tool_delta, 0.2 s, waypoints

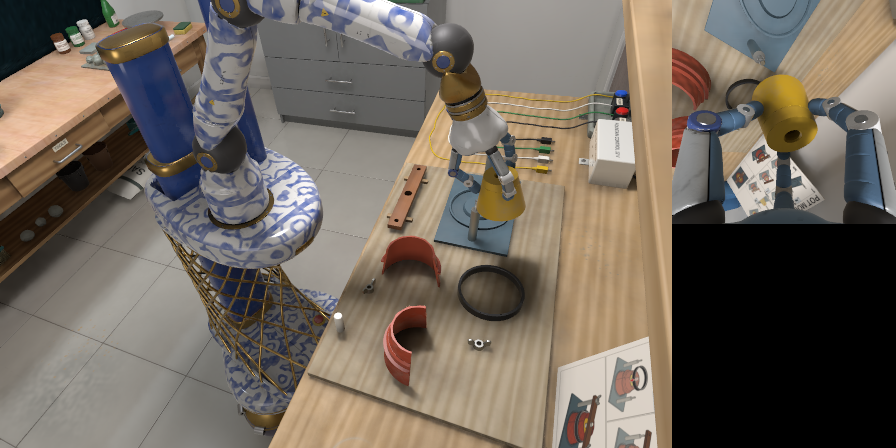R 221 515 594, 37 92 -12, 88 -39 -27, 59, tips 0 -35 146, 34 19 146, -34 19 146. Base. Camera 1572, -8 70 71, 99 12 0

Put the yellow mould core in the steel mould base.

R560489496500504490485t500508498i481494495m519494495
